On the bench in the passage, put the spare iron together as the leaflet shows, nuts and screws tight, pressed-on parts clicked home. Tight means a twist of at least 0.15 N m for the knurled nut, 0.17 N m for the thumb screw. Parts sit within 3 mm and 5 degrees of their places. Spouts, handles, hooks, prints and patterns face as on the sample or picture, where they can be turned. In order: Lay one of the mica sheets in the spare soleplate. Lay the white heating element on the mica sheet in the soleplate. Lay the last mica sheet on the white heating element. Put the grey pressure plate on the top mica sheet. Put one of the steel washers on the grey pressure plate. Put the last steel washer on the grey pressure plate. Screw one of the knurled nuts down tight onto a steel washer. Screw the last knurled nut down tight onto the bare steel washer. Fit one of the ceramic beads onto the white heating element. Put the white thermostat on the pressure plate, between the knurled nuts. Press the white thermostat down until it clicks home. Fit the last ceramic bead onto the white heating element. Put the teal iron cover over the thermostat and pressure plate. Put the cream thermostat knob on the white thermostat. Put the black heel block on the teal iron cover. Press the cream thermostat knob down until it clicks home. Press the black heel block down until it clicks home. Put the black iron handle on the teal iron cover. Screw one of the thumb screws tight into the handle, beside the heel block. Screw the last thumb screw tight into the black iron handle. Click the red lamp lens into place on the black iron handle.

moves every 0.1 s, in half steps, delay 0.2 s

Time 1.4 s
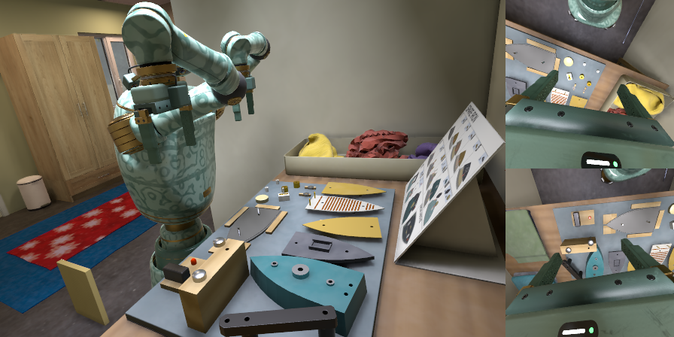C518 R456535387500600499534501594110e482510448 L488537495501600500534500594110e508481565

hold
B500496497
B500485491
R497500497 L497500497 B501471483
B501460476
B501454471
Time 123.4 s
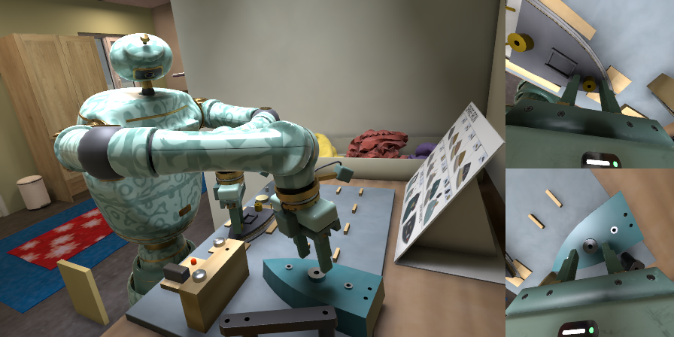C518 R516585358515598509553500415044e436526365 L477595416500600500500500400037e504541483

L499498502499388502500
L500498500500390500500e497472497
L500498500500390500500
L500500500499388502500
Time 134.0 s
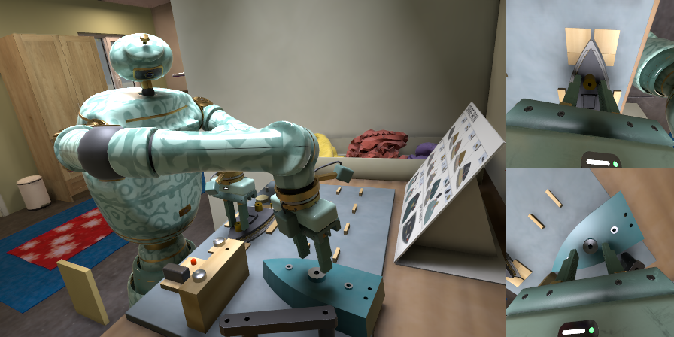C518 R516585358515598509553500415044e436526365 L478594416500600499422501563032e499560483

L525478590500494500500
L530488606502492501500
L532494611502490501490e549496600
L532498611502490501500
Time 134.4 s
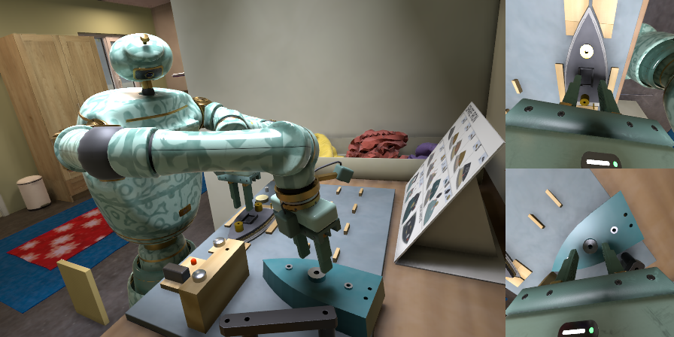C518 R516585358515598509553500415044e436526365 L481588428501600498420502561032e508554493

L530502611502492501500
L532506611502492501500
L532508611502492501500
L530510611502492501500e502510620
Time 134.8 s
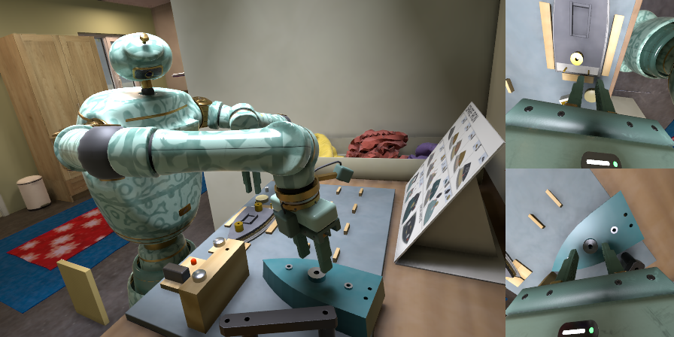C518 R516585358515598509553500415044e436526365 L489587455501600498416502555022e517553516

L530514606502492501500e490516617
L527520601502492501500
L523522583502494501500
L515524554502496501500
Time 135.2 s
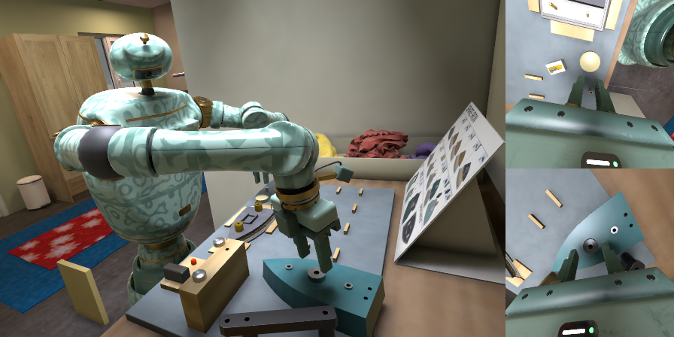C518 R516585358515598509553500415044e436526365 L496590478501600498413502550022e518556542

L506520530
hold
L501500503
hold
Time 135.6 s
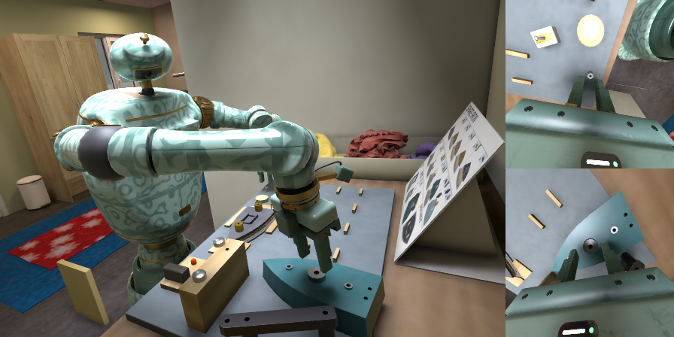C518 R516585358515598509553500415044e436526365 L499595488501600498412501547022e513559557

hold
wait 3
L497518501
L497534501500498500500
L497534501
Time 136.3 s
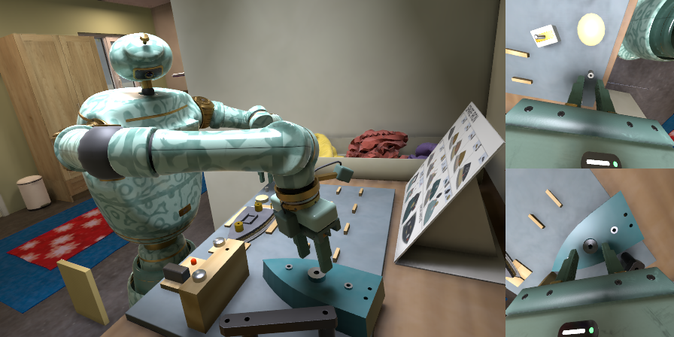C518 R516585358515598509553500415044e436526365 L499595488501600499412501547022e513558558

L498526499
L498514499
L499502502500500500487
L499498502
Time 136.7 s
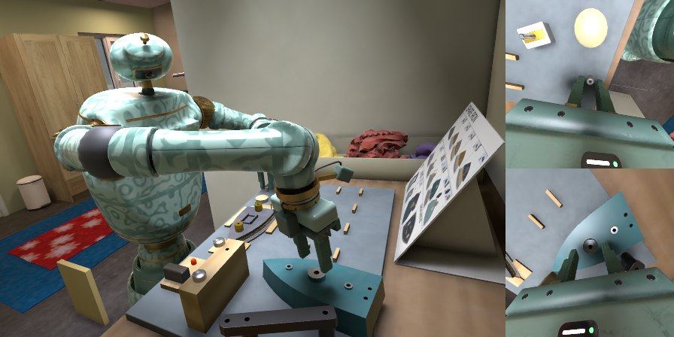C518 R516585358515598509553500415044e436526365 L499602488501600499411501547022e510564559

hold
L500500500500500500497
L499496497
L498478493
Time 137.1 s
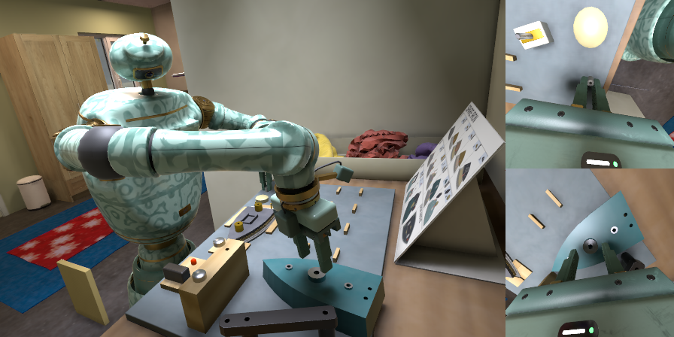C518 R516585358515598509553500415044e436526365 L499602488501600499411501547010e510564559

L495458483
L487450453
L477454422
L473464403
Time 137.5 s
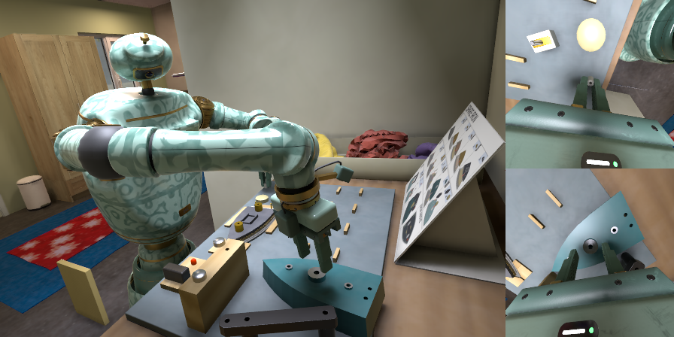C518 R516585358515598509553500415044e436526365 L498596485501600499411501547010e513561556

L471474396e514484379
L471484398
L474496408498502499500
L483510434
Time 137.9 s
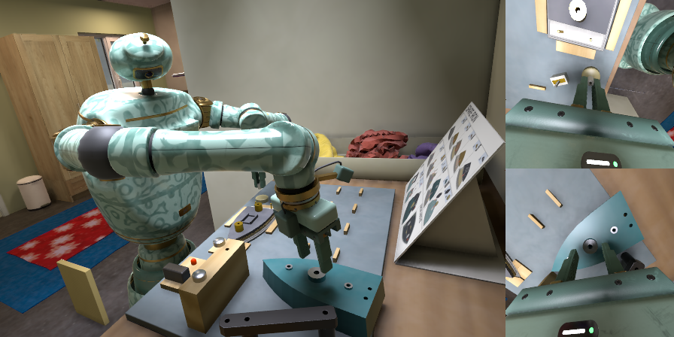C518 R516585358515599509553500415044e436526365 L493589464501600500412501547010e519554532

L489520464
L494516487
hold
hold
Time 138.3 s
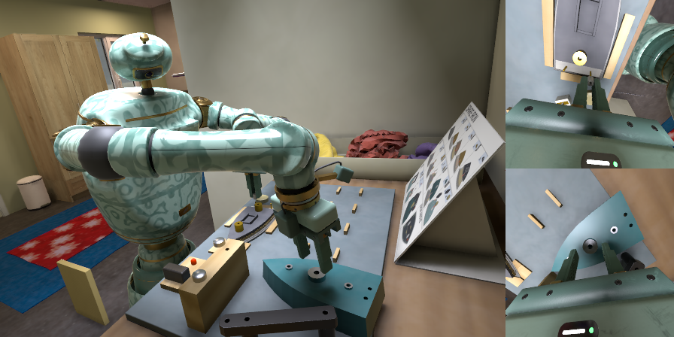C518 R516585358515598509553500415044e436526365 L490591452501600499412501547010e517555517

hold
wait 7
L500500500
L500502500502500501500
L498506499
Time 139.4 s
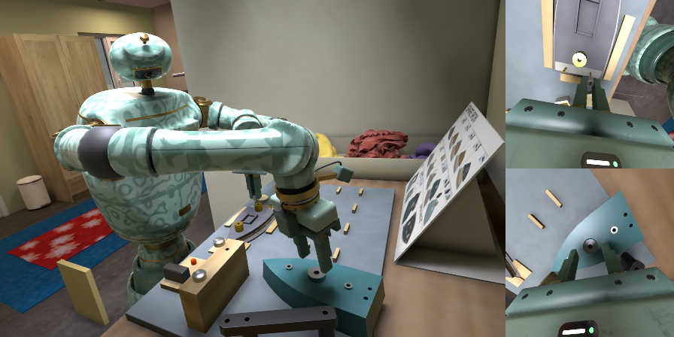C518 R516585358515598509553500415044e436526365 L490592452501600499412501547010e516556517

L497512501
L499520502
L499524502
L500524500
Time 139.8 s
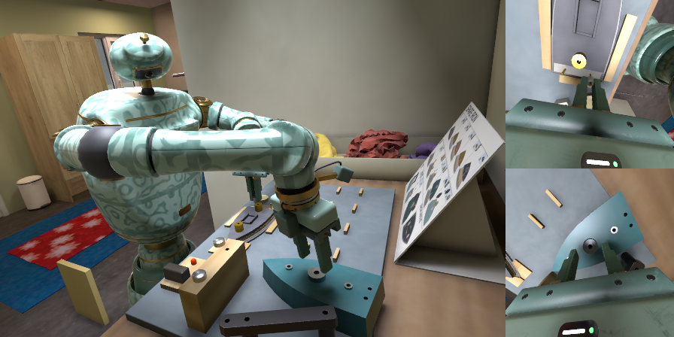C518 R516585358515598509553500415044e436526365 L489594452500600500412501547010e516558517

L500518500
hold
hold
hold
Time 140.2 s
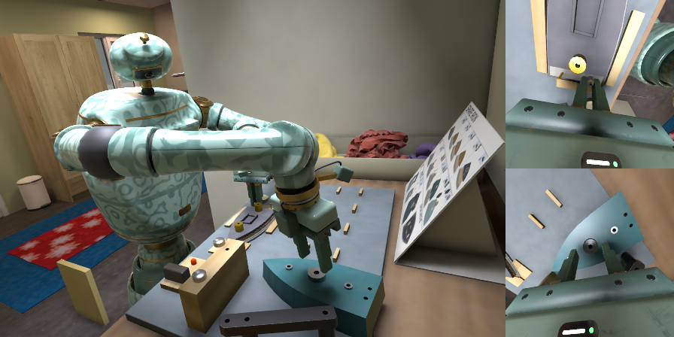C518 R516585358515598509553500415044e436526365 L490599452500600500412500547010e515562517

hold
hold
L498500499500500500511
hold
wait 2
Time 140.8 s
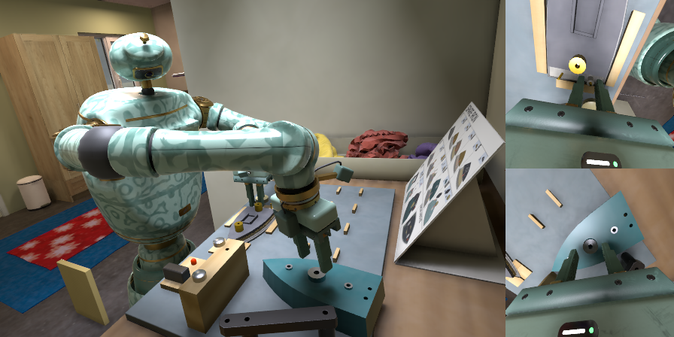C518 R516585358515598509553500415044e436526365 L490599451500600500412501547021e514562517

L501486503500498500500
L504466506500496500500
L522454516500486500500
L551454535500468500500e522462546
L573464552498456499525
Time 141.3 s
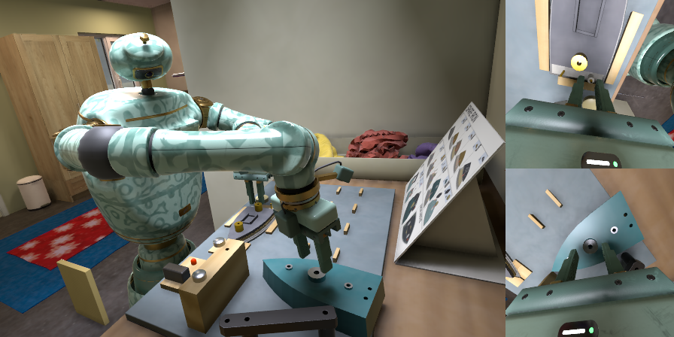C518 R516585358515598509553500415044e436526365 L490597452500600500411500546021e516559517

L582478557500452500500
L572492549500458500500
L550506533500470500500
L527510518501482498500
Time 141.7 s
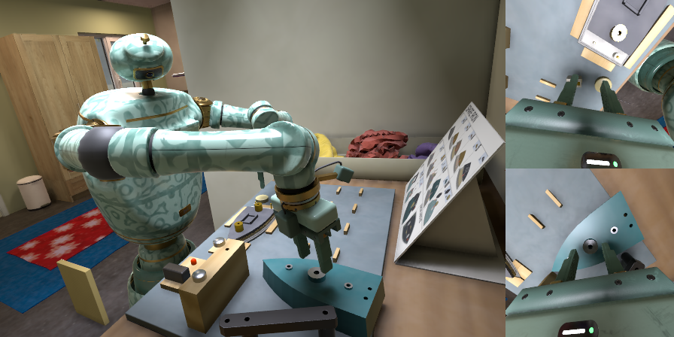C518 R516585358515598509553500415044e436526365 L504588462500600499402501518046e520552531

L510504508
hold
hold
hold
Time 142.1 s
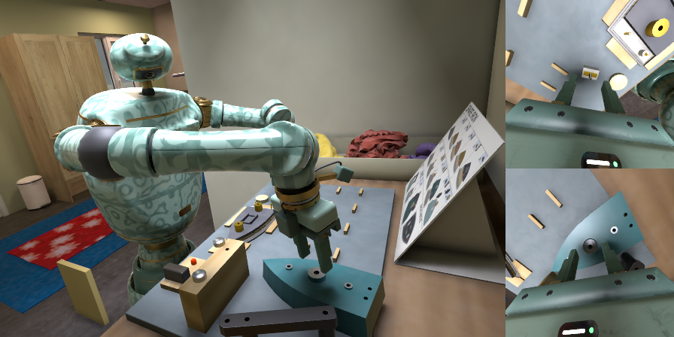C518 R516585358515598509553500415044e436526365 L512589466501600499400501502046e519552537

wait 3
L497518501
L497536501500498500500
L498538499
L498534499500500500500
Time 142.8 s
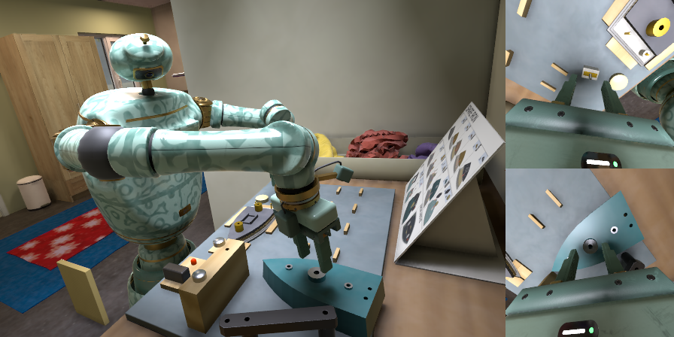C518 R516585358515598509553500415044e436526365 L512591467501600499400501503046e519553537

L499528502
L499522502
L499512502
L498504499500500500479
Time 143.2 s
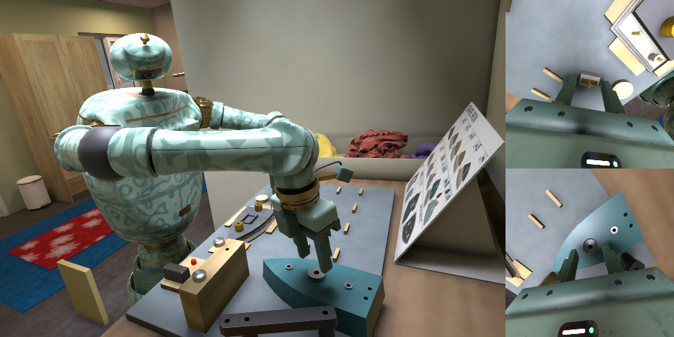C518 R516585358515598509553500415044e436526365 L512598466501600499400501502046e517559538

hold
hold
hold
L499494502
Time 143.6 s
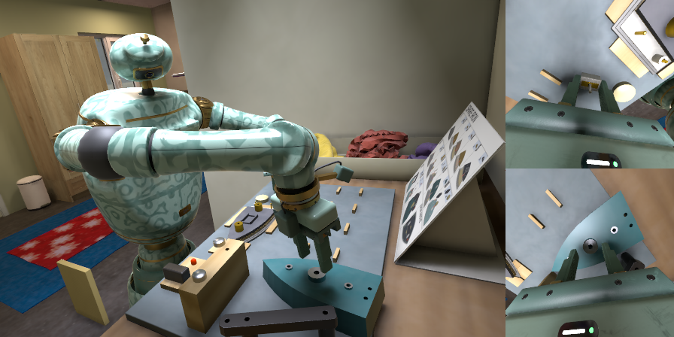C518 R516585358515598509553500415044e436526365 L511600466501600499400501502034e517560538

L498474499500498500500
L493452491500492500500
L475438468500472500500
L457438442500452500500
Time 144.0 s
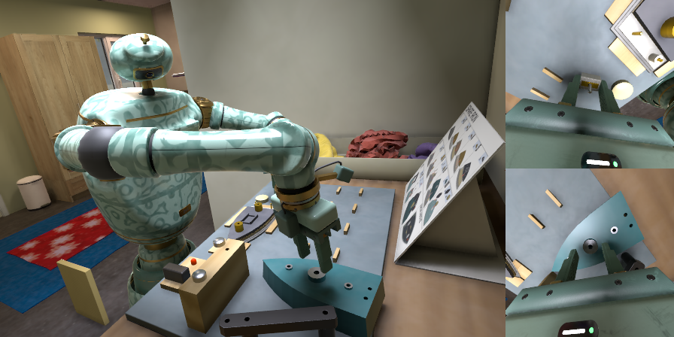C518 R516585358515598509553500415044e436526365 L511597466501600499400501501034e517558538

L444452425500438500500e507442411
L437470416500430500500e497452403
L436486413500426500500e486460402
L436498413498426499500
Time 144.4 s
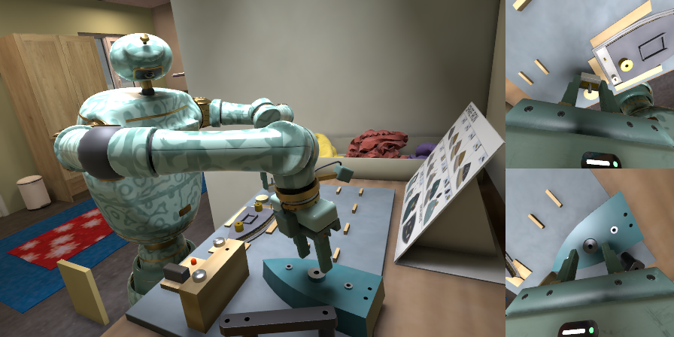C518 R516585358515598509553500415044e436526365 L501585453501600500407501463034e520545524

L437508416498430499500
L444518425497436501500
L461524448497456501500
L478528473498476499500
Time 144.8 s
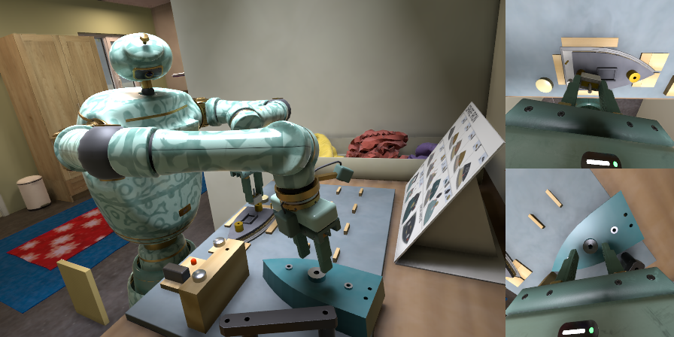C518 R516585358515598509553500415044e436526365 L488586434501600501439501421034e516537503

L491518490
L497506497
L500500500
hold
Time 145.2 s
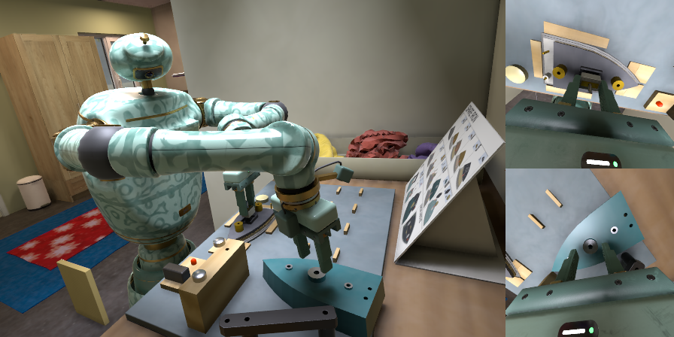C518 R516585358515598509553500415044e436526365 L484590429501600500453500412034e512539495

hold
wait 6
L499502502500498500500
L501504503
L501508503
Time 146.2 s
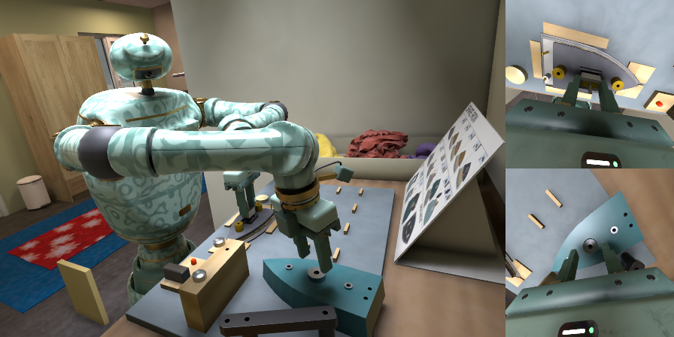C518 R516585358515598509553500415044e436526365 L484591428501600500453500412034e512539495

L500510500
L498512499
L497514501
L499516502
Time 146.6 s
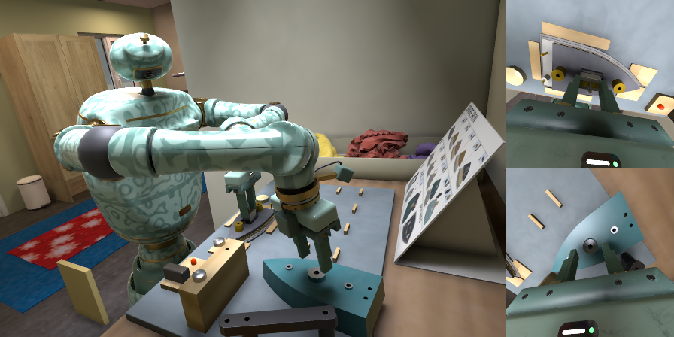C518 R516585358515598509553500415044e436526365 L484592428500600500454500411034e512540495

hold
hold
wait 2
L499502502
L499492502
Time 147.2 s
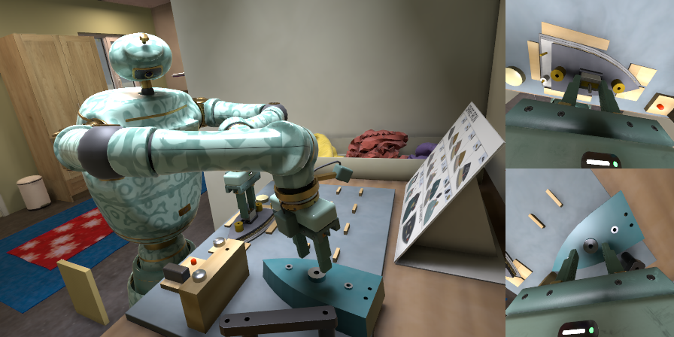C518 R515585358515598509553500415044e436526365 L484592428501600499454500411034e512540495

L499490502500500500500
hold
hold
L500498500
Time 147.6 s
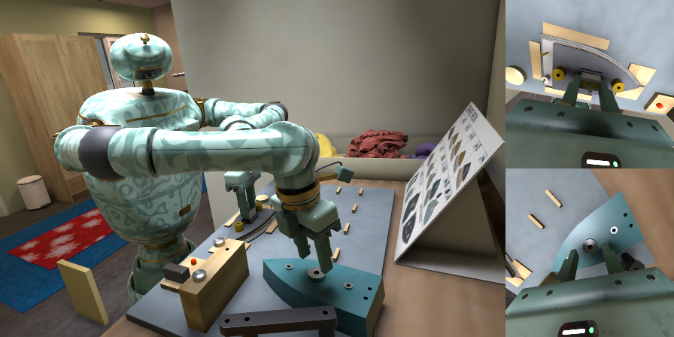C518 R516585358515598509553500415044e436526365 L484591429501600499454500411034e512539495

hold
hold
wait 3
L497504501
L497508501
